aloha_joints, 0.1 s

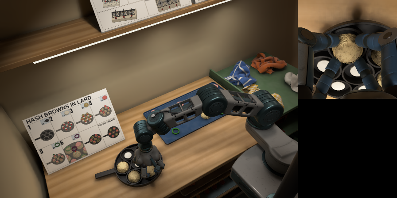R joints 8 -82 58 57 0 65 29, 364 474 47, 0 0 -100, 71 71 0, 44, tips 0 -31 157, 31 0 157, 0 32 157, -31 0 156. Torso joints 578. Base. Camera -227 685 1024, 69 -30 -66, -47 -88 -9
[0.139, -1.436, 1.017, 0.991, -0.001, 1.136, 0.511, 0.27, 0.000, -0.031, 0.157, 0.031, 0.000, 0.157, 0.000, 0.032, 0.157, -0.031, 0.000, 0.156, 0.578, 0.000, 0.000, 0.000]

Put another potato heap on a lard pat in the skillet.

[0.141, -1.439, 1.020, 0.993, -0.001, 1.130, 0.512, 0.19, 0.000, -0.031, 0.157, 0.030, 0.000, 0.156, 0.000, 0.030, 0.156, -0.030, 0.000, 0.156, 0.579, 0.000, 0.000, 0.000]
